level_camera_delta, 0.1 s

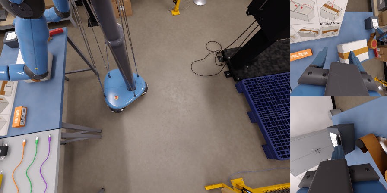R -1108 745 848, -86 50 -13, 49 87 8, 0. L -938 553 328, -41 84 36, 23 -28 93, 70. Base. Camera 1692, -3 94 33, 100 4 0

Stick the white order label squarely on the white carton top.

R503491500500500500500 L499500500 B500500500
